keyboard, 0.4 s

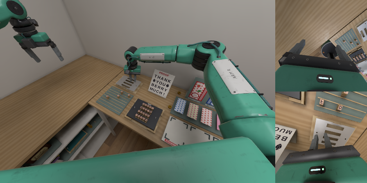R -34 480 524, 0 100 0, -100 0 9, 21. L -478 265 458, 0 100 0, 99 0 12, 110. Camera 563, 0 76 65, 100 0 0

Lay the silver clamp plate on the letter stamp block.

R> a8 f4 w76 e18
